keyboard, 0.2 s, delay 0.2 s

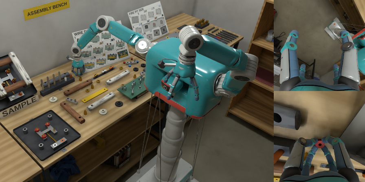R -344 1228 1733, 1 100 0, 96 -1 27, 18, tips 0 -15 122, 17 0 123, 0 16 123, -14 0 122. L 208 664 874, 0 100 0, -73 0 68, 126, tips 0 73 123, 73 0 123, 0 -73 123, -73 0 123. Base. Camera 1240, 4 62 79, 100 -6 0

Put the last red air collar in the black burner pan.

R> d1 r35 s7 e1 x15
